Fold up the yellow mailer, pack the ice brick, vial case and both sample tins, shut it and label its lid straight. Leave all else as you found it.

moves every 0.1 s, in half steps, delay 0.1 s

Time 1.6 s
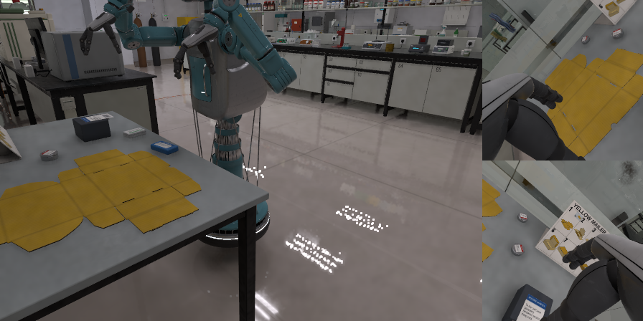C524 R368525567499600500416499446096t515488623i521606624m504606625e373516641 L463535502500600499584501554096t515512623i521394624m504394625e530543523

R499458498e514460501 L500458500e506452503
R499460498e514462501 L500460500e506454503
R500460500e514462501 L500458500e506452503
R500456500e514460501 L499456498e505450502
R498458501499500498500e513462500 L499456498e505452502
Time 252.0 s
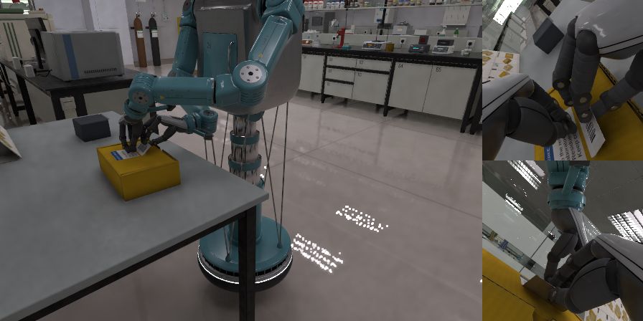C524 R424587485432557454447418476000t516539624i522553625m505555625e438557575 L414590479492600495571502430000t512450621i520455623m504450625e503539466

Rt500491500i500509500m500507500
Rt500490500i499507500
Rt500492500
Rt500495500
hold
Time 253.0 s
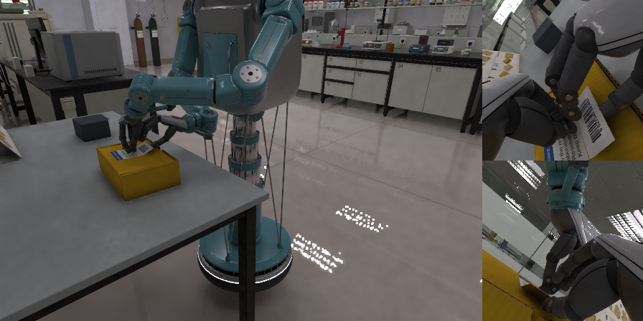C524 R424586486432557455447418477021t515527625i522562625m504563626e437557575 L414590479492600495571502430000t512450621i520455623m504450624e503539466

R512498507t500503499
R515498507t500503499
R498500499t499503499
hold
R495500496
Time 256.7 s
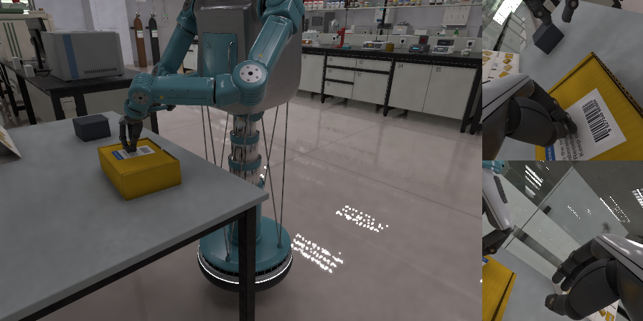C524 R411573519446577465432436465016t515531624i522562625m504562626e414556607 L414590480492600495571502430000t512450621i520455623m504450624e503539466

hold
hold
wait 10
L515510504
L525508511501500496500
L534508521t506480489
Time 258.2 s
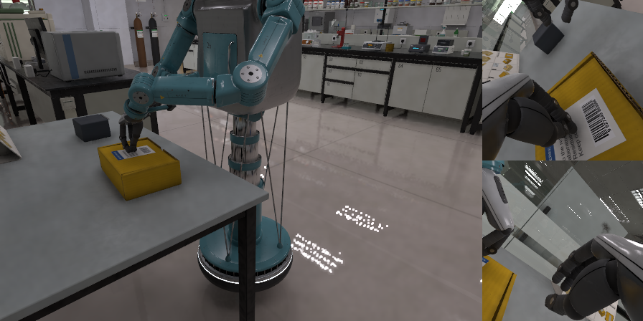C524 R411573519446577465432436465016t515531624i522562625m504562626e414556606 L414590480492600494571502430000t512450621i520455623m504449625e504540466

L538508527
L541508526
L538506524
L521492512
L496478499
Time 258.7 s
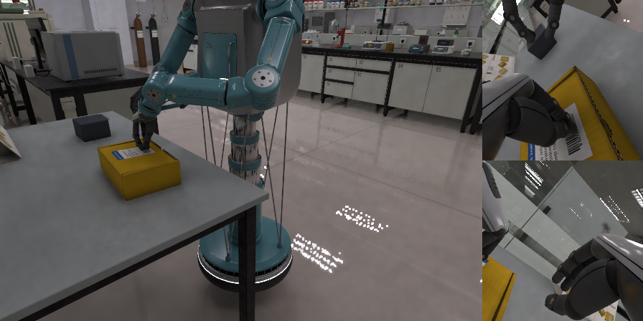C524 R411573519446577465432436465016t515531624i522562625m504562626e414556606 L423590486493600495571501430000t512450621i520455623m504449625e512542464

L454474480t506481490i499513493
L422482468
L409494465
L416506469
L446518480i499513493
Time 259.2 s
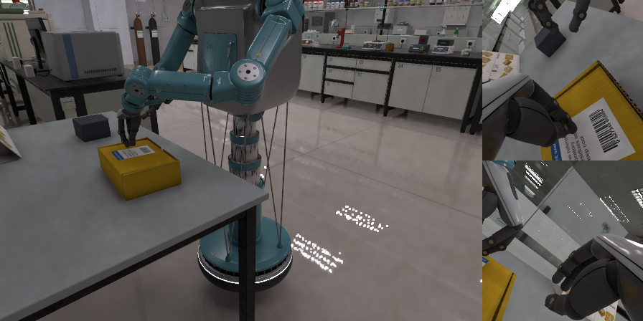C524 R411573519446577465432436465016t515531624i522562625m504562626e414556606 L411586481494600496571501430000t512450621i520455623m504449625e499537466

L480524493
R500500500 L512520507
L534512521
L553510537
L565510544t506480489
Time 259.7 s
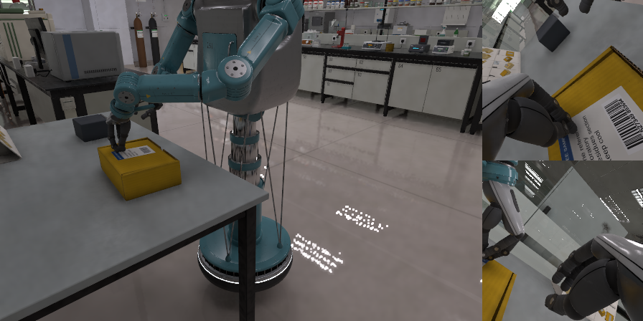C524 R411573519446577465432436465016t515531624i522562625m504562626e414556606 L406590480494600495571501430000t512450621i520455623m504449625e495537469

L569510548
L565508544i498514493
L538494527501500498500
L506478500t506481490i498513493
L475472458t505483492i498511494m501509496
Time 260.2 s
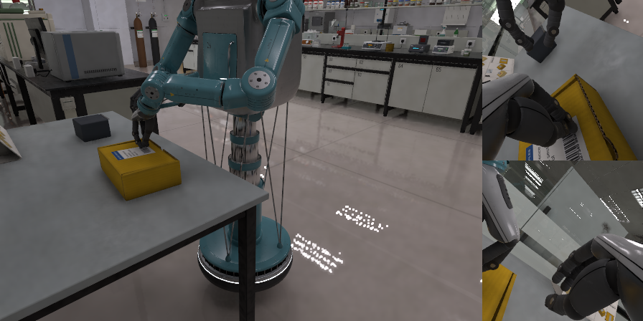C524 R411573519446576465432436465016t515531624i522562625m504562626e414556606 L421590490493600495571501430000t513449621i521455624m504449625e510543466

L458482423t505483491m501509495
L451496406i498512494m501510495
L455508410
L471518444
L491524479t505485493i499510495m502509496
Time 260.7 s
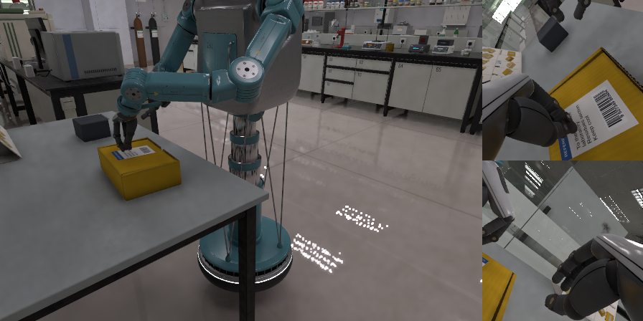C524 R411573519446577465432436465016t515531624i522562625m504562626e414556606 L411587472494600496571501430000t512449621i521455624m503449625e499536465

L515520507t505486493
L535512524
L553510537t507484492i501511494
L565512544t507483492i501512494m502510495e571522484
L569512548t507481490i500512493m502511494
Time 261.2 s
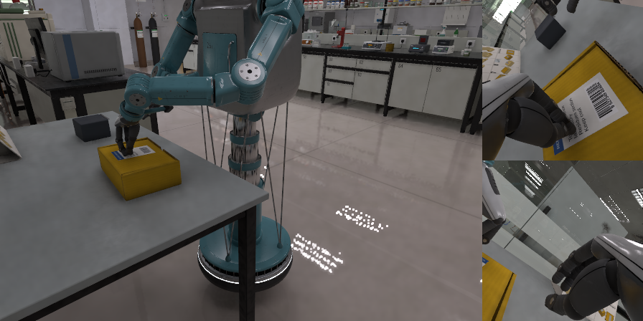C524 R411573519446577465432436465016t515531624i522562625m504562626e414556606 L415590474493600495571501430000t511450621i519455623m503448626e504539465

L568508547t507479489i500513493
L548492533i498513493m500512494
L523476517i498513493
L506478505m500512494
Lt506482491i498512494m502510495
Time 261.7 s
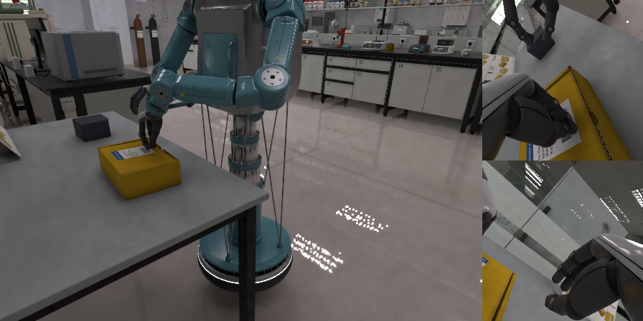C524 R411573519446577465432436465016t515531624i522562625m504562626e414556606 L428588483493600495571501430000t513449621i521456623m503449625e517541462

L502500501
Lt506481490m501511494
Lt505482490
Lt505481490m499511494
Li498512493
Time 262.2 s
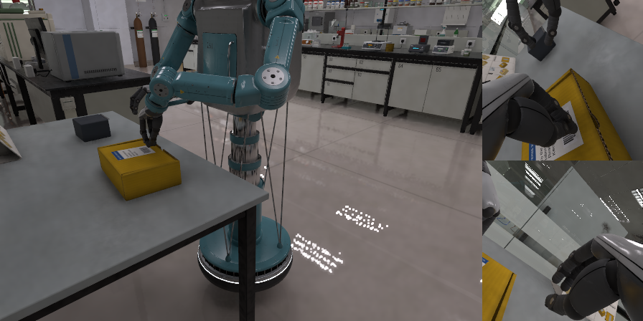C524 R411573519446577465432436465016t515531624i522562625m504562626e414556606 L428587483494600495571501430000t513450621i521456623m506448626e517541461

L500500503
Lt506483491i498510494
Lt506482491i498511494
Lt506481490
Li498511494
L504492495t505483491i498510495m502510495
L517462483t504495497i499501499m502502498
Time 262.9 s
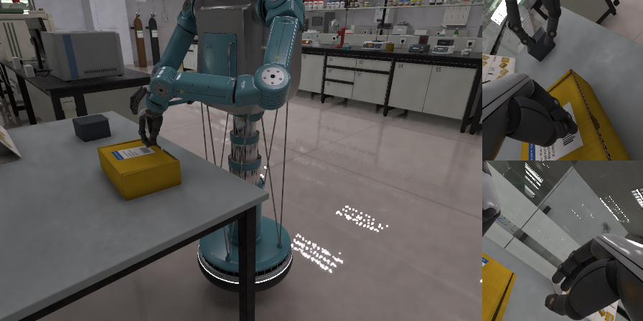C524 R411573519446577465432436465016t515531624i521562625m504562626e414556606 L428587483494600495571501430000t512449621i521456623m503449625e517541461

L533432470t503518503i501483503m501487501
L549430455t503527504i502469504m500482500
L560444444i501469503m500480500
L567456439500500500500t503524503i500480501m501487500
L570464436m501493500
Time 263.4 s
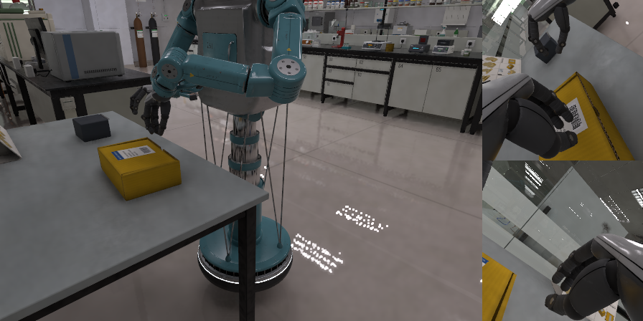C524 R411573519446577465432436465016t515531624i522562625m504562626e414556606 L438573474493600495571501430024t514470624i522431626m503431626e527534455

L571470434502500501500
L564474439
L539486463
L513496488
hold
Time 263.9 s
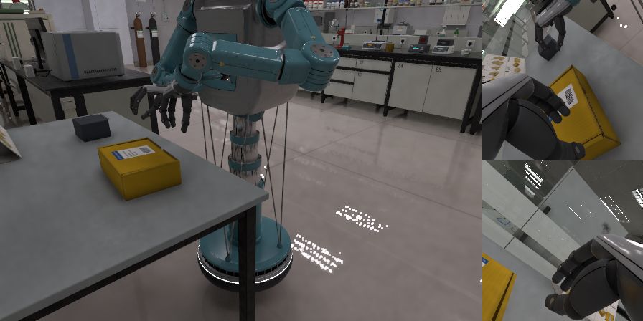C524 R411573519446576465432436465016t515531624i522562625m504562626e414556606 L454565459492600495571502430042t515481625i521425626m504425626e543526451

hold
L500500500
hold
hold
hold
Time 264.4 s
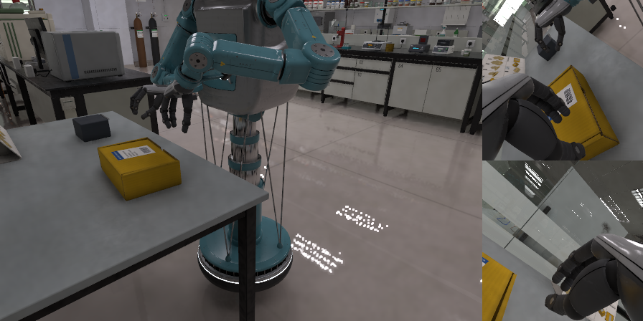C524 R411573519446577465432436465016t515531624i522562625m504562626e414556606 L455565459493600495571502430042t515482625i521425626m504425626e543526451

hold
hold
hold
hold
hold
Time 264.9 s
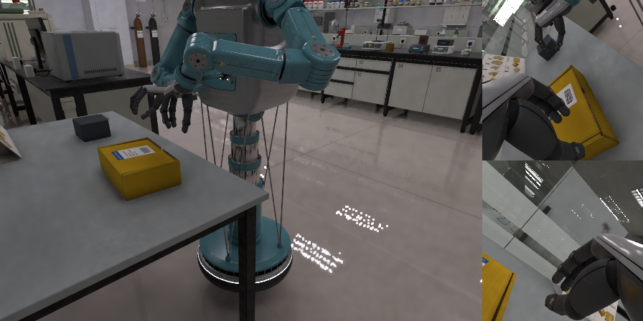C524 R411573519446577465432436465016t515531624i522562625m504562626e414556606 L455565459493600495571502430042t515482625i521425626m504425626e543526451

done
